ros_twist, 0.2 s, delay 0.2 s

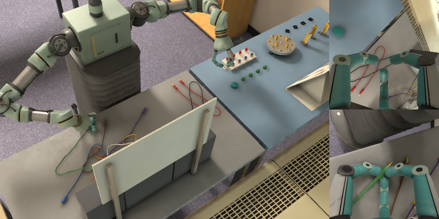R 286 -215 857, -17 55 -82, 70 65 29, 10, tips 0 -15 132, 10 5 130, -12 7 132. L 491 448 1089, 55 -8 -83, 82 -12 56, 26, tips 0 21 133, 18 -10 133, -18 -11 133. Base. Camera 1300 -538 2317, -49 37 -79, 57 82 3

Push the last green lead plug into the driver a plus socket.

right_twist: {linear: {x: 0.001, y: 0.001, z: 0.045}, angular: {x: 0.00, y: 0.00, z: 0.00}}
right_gripper: {position: 0.000}
right_thumb: {thumb_x: 0.000, thumb_y: 0.000, thumb_z: 0.000}
right_index: {index_x: 0.000, index_y: 0.000, index_z: 0.000}
right_middle: {middle_x: 0.000, middle_y: 0.000, middle_z: 0.000}
left_twist: {linear: {x: 0.000, y: 0.000, z: 0.000}, angular: {x: 0.00, y: 0.00, z: 0.00}}
left_gripper: {position: 0.026}
left_thumb: {thumb_x: 0.000, thumb_y: 0.000, thumb_z: 0.000}
left_index: {index_x: 0.000, index_y: 0.000, index_z: 0.000}
left_middle: {middle_x: 0.000, middle_y: 0.000, middle_z: 0.000}
cmd_vel: {linear: {x: 0.000, y: 0.000}, angular: {z: 0.00}}
